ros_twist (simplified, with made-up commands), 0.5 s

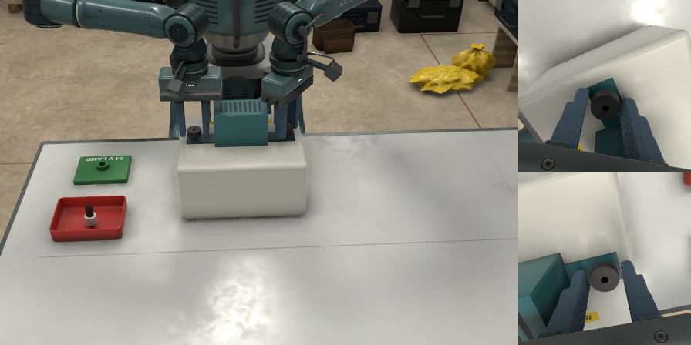R 466 -93 149, 0 0 -100, -3 -100 0, 33. L 467 83 148, 1 0 -100, 80 -60 0, 33. Base. Camera 1488 -36 790, -81 5 -59, 6 100 0

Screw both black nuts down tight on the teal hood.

right_twist: {linear: {x: -0.001, y: -0.001, z: 0.000}, angular: {x: 0.00, y: 0.00, z: 1.27}}
right_gripper: {position: 0.019}
left_twist: {linear: {x: 0.000, y: 0.000, z: 0.000}, angular: {x: -0.02, y: 0.01, z: 1.27}}
left_gripper: {position: 0.019}
cmd_vel: {linear: {x: 0.000, y: 0.000}, angular: {z: 0.000}}
